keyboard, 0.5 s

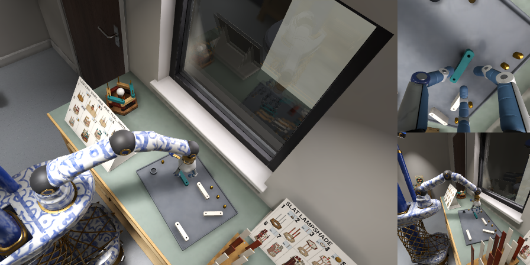R 131 1353 625, 0 100 0, 85 0 53, 43, tips 0 -30 147, 26 15 146, -26 15 146. Base. Camera 1423, 13 83 54, 99 -15 0

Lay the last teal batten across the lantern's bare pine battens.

> d2 f11 s2
